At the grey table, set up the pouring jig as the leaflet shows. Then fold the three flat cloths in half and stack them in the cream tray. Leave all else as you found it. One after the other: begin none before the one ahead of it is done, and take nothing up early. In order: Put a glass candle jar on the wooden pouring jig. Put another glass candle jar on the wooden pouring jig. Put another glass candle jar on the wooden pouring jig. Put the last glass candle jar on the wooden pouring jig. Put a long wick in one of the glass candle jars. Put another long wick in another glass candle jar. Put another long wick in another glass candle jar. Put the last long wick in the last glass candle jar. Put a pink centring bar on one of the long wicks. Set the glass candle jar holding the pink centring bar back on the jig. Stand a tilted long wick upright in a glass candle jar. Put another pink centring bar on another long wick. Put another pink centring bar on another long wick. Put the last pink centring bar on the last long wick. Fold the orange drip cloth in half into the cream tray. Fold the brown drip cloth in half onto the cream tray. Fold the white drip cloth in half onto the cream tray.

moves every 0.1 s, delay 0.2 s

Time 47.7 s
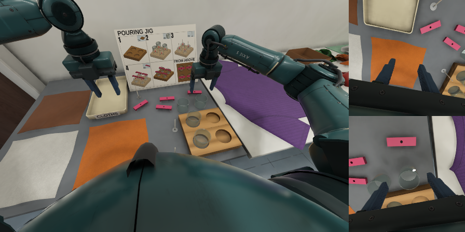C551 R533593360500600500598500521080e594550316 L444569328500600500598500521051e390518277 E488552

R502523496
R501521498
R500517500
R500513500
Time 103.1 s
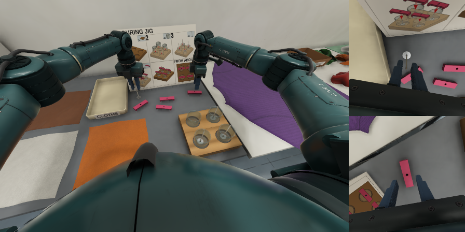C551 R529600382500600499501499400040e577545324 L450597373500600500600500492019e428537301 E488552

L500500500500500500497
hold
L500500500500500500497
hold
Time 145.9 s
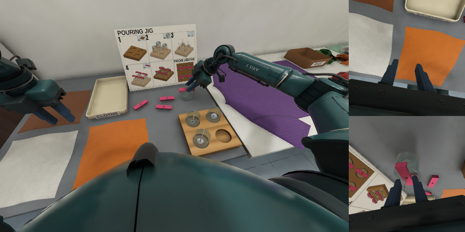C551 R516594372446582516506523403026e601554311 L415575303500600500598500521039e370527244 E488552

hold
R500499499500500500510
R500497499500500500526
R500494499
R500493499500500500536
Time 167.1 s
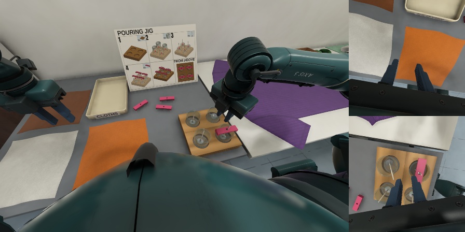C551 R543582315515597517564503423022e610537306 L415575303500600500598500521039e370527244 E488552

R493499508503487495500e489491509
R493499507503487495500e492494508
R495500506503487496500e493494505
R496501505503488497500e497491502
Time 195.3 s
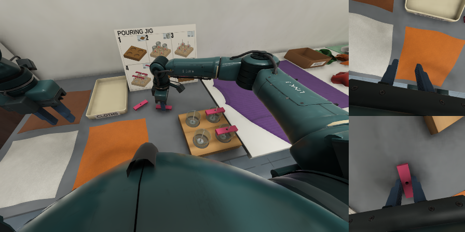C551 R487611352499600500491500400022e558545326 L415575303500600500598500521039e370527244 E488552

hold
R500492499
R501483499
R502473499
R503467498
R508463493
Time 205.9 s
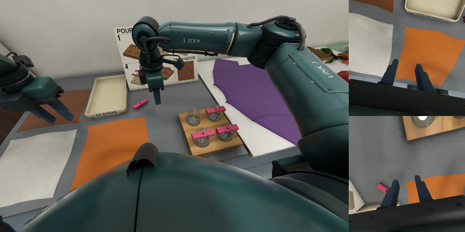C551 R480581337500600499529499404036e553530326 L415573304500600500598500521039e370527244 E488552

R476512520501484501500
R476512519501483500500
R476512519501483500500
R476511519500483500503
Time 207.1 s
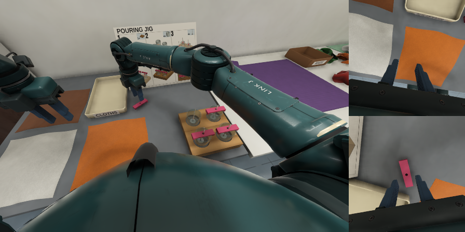C551 R457600355500600500574500432039e522541319 L415573303500600500598500521039e370527244 E488552

hold
hold
R501501500
R500504500500500500497
R500507500
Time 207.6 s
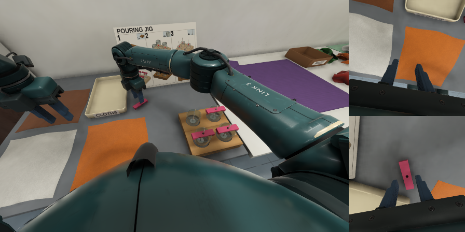C551 R456601355500600500574500432039e522541319 L415573303500600500598500521039e370527244 E488552

R500508500500500500497
R500510500
R500511500
R500510500500500499500
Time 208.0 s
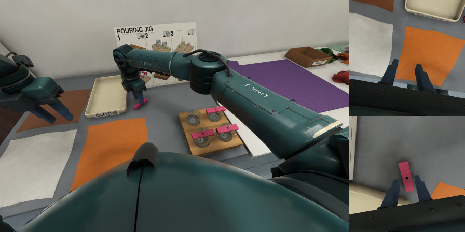C551 R456604356500600500574500432035e522543318 L415573303500600500598500521039e370527244 E488552

R500508500
R500506500
R500504500
hold
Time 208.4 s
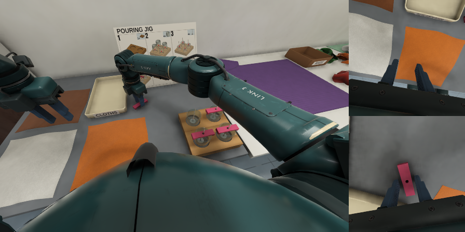C551 R456608355501600500574500432035e521545318 L415573303500600500598500521039e370527244 E488552

hold
R500500500
hold
R500500500500500500494
R500501500
R500501500500500500494
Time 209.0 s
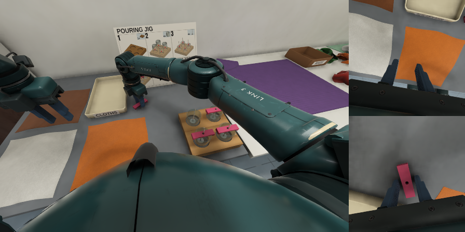C551 R456609355501600500574500432034e521545318 L415573303500600500598500521039e370527244 E488552

hold
R500500500500500500494
hold
R500500500500500500494
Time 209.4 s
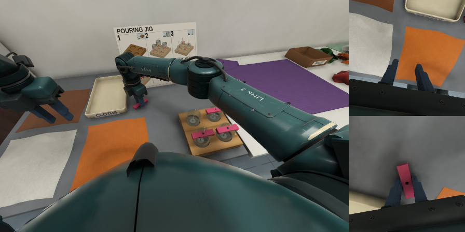C551 R456609355501600500574500432022e521545317 L415573303500600500598500521039e370527244 E488552

hold
R500500500500500500494
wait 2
R500492500e502492501 Le499494501
R501483499
R502474499
R504469498
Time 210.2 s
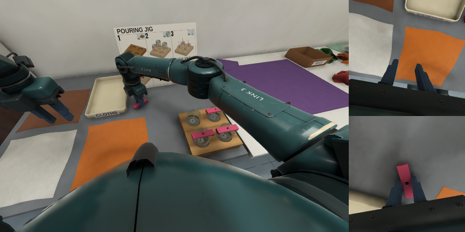C551 R456609355501600500574500432022e521544318 L415575304500600500598500521039e370527244 E488552

R510463497
R518464495500501500500
R523472495500506501500
R526482494499512500500
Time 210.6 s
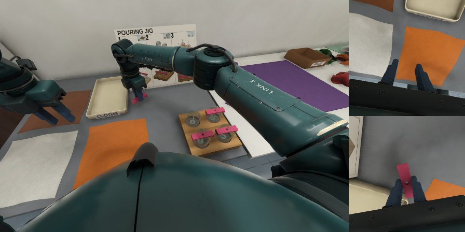C551 R460595354501600501573500432022e530536322 L415575303500600500598500521039e370527244 E488552

R532488493499515500500
R537491493499516500500
R541492493499515500500
R542492492499515500500
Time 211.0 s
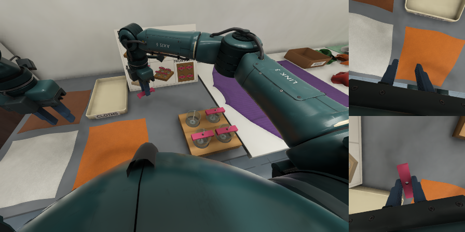C551 R473587352500600501560501420022e546533326 L415575303500600500598500521039e370527244 E488552

R542492491500516500500
R540492491500516500500
R536493492499515500500
R533495491499514499500
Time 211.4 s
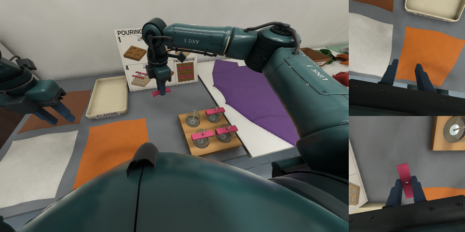C551 R491583348499600501540501408022e566531326 L415575303500600500598500521039e370527244 E488552

R534496487499509499500
R537497483500503500500
R533499481
R526500482
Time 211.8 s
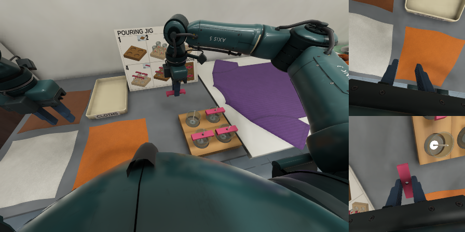C551 R506581344500600501524501403022e582530322 L415575303500600500598500521039e370527244 E488552

R518500486
R513500490
R507501494
hold
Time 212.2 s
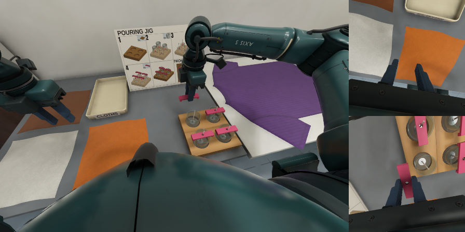C551 R517581337500600501524501403022e591531319 L415575303500600500598500521039e370527244 E488552

R500500500
hold
R500500500
R501501498
R501501495
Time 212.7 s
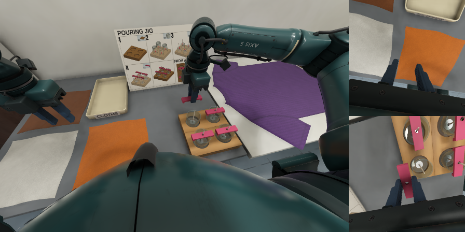C551 R518581336500600501524501403022e592531318 L415575303500600500598500521039e370527244 E488552

R502501491
R503502488499500500500
R503503486
R503503485
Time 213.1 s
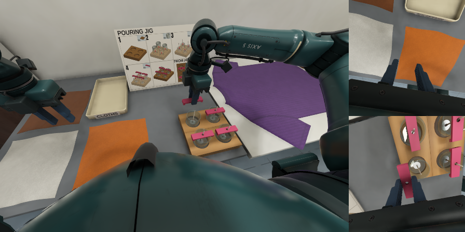C551 R519582332500600500524500403022e593531318 L415575304500600500598500521039e370527244 E488552

R503503487
R502503490
R501503493
R501503495
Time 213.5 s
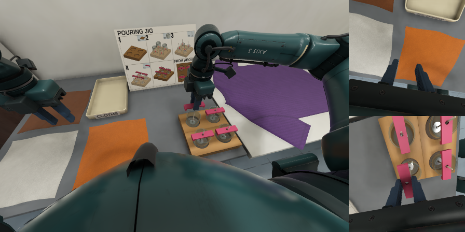C551 R520583327500600500524500403022e595532317 L415575304500600500598500521039e370527244 E488552

R501502497
hold
hold
hold
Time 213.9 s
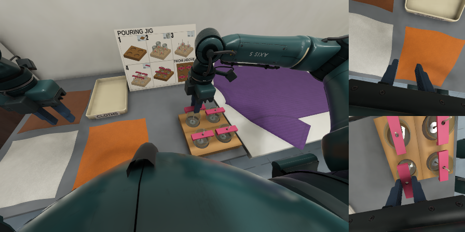C551 R521584325500600500524500403022e596532316 L415575303500600500598500521039e370527244 E488552

R500501500e499497500
R500503500
R500503500
R500504500
R500504500
R500503500
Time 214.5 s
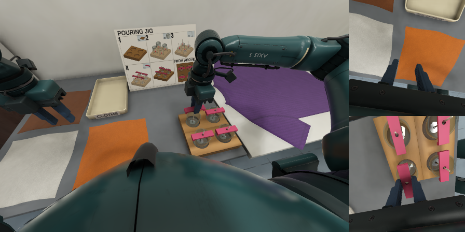C551 R520585325500600500524500403022e596532316 L415575303500600500598500521039e370527244 E488552

R500503500
R500503500
R500503500
R500504500
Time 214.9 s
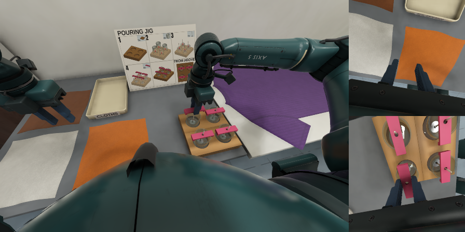C551 R520587325500600500524500403022e596533316 L415575303500600500598500521039e370527244 E488552

R500504500
R500504500
R500505500
R500506500
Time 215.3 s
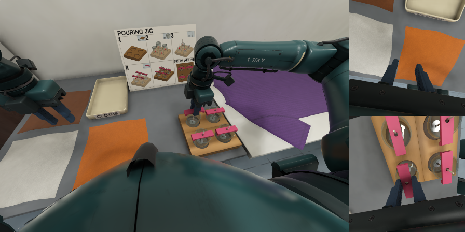C551 R520588325500600500524500403022e596534316 L415575303500600500598500521039e370527244 E488552

R500505500
R500505500
R500505500
R500505500
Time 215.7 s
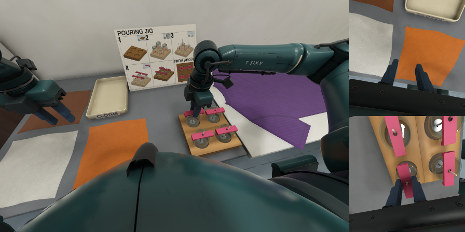C551 R520591325500600500524500403022e596535316 L415575303500600500598500521039e370527244 E488552

R500505500
R500505500
R500503500
R500502500
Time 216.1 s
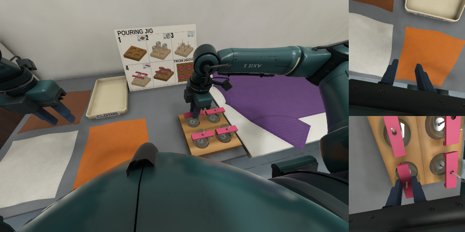C551 R520593325500600500524500403022e596536316 L415575303500600500598500521039e370527244 E488552

R500502500
hold
R500501500
R500502500
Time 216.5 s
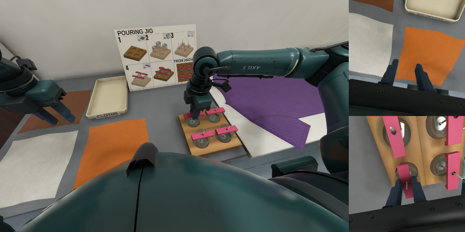C551 R520594325500600500524500403022e596536316 L415575303500600500598500521039e370527244 E488552

hold
R500500500
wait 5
R500500500500500500510
R500500500500500499504
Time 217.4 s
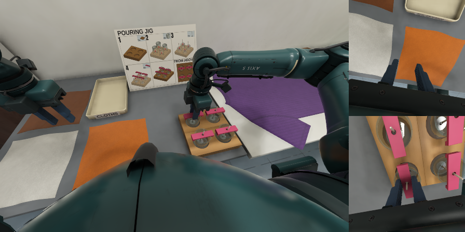C551 R520594325500600500524500403022e596536316 L415575303500600500598500521039e370527244 E488552

hold
R500500500500500500500
hold
hold
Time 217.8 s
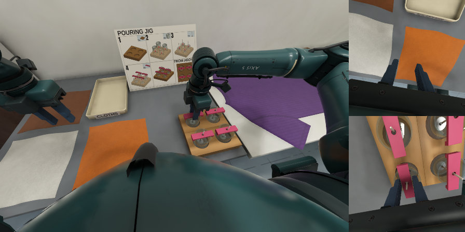C551 R520594325500600500524500403026e595536317 L415575303500600500598500521039e370527244 E488552

R500499500
R500497500
R500495500
R500494500
R500493500
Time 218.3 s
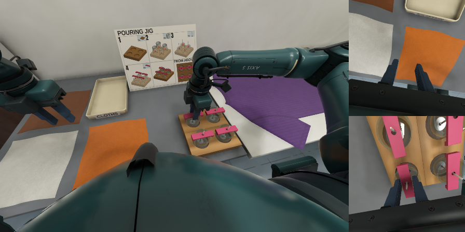C551 R520593325500600500524500403026e595536317 L415575303500600500598500521039e370527244 E488552

R500494500
R500497500
hold
hold
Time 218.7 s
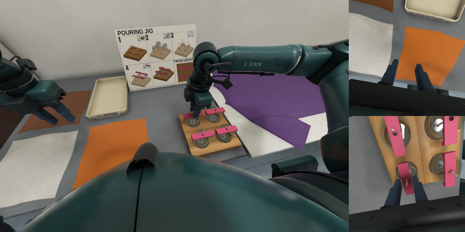C551 R520591325500600500524500403026e596535317 L415575303500600500598500521039e370527244 E488552

R500494500
R500486500
R498478499
R496474498500499500505
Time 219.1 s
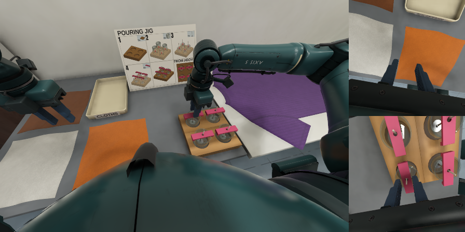C551 R521588325500600500524500403026e596534316 L415575303500600500598500521039e370527244 E488552

R491477495500495500500
R485481491500491500506
R478484487500488500500
R473485485500486500507
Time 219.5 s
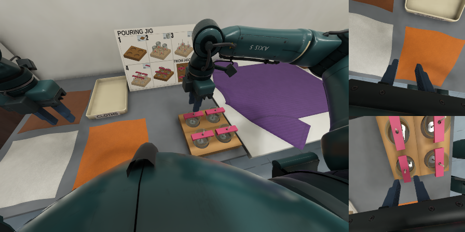C551 R517578323500600500531500405037e592529318 L415575303500600500598500521039e370527244 E488552

R471486484500484500500
R472486483500484500504
R475488485499487500500e474490507
R479490488499489501500e479490504
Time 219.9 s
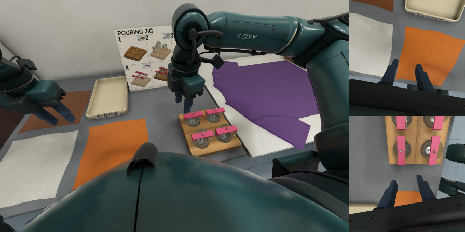C551 R505571316501600500552500415048e579526323 L415575303500600500598500521039e370527244 E488552

R485492491500492501500
R489494493500494500500
R494497497500497500500
R498500499500499500503
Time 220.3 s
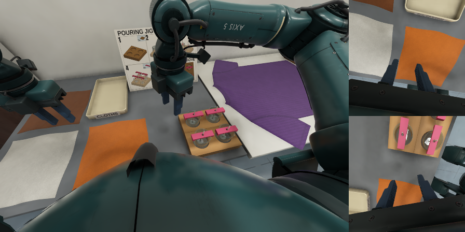C551 R498568312500600500563500422048e572522324 L415575303500600500598500521039e370527244 E488552

hold
hold
hold
hold
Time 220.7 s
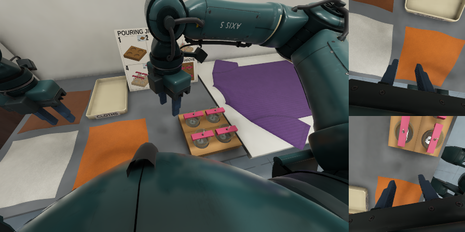C551 R497568311500600500563500423051e571522324 L415575303500600500598500521039e370527244 E488552

B499501499
B497505497
B493510493
B489515489
B485519486
B482523483
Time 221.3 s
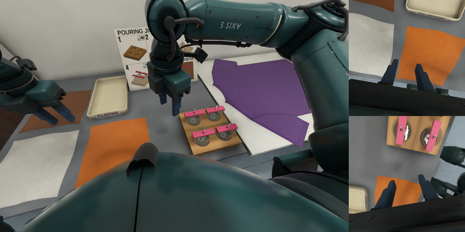C551 R497568311500600500563500423051e571522324 L415575303500600500598500521039e370527244 E488552

B480527481
B477531478
B475534476
B474536475
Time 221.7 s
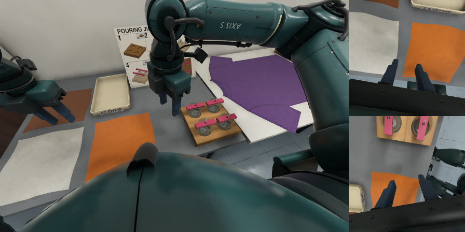C551 R497568311500600500563500423051e571522324 L415575303500600500598500521039e370527244 E488552

B474536474
B473537474
B473537474
B474536474
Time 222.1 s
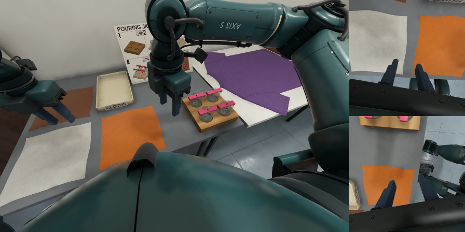C551 R497568311500600500563500423051e571522324 L415575303500600500598500521039e370527244 E488552

B475534475
B477532477
B479529479
B481526482
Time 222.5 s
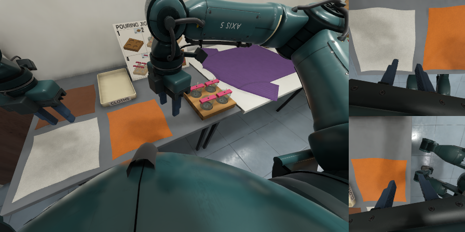C551 R497568311500600500563500423051e571522324 L415575304500600500598500521039e370527244 E488552

B483522484
B487518487
B491513491
B494507495
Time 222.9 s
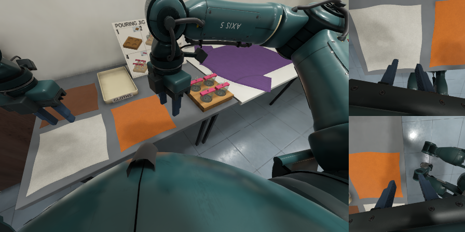C551 R497568311500600500563500423051e571522324 L415575304500600500598500521039e370527245 E488552

hold
hold
hold
hold
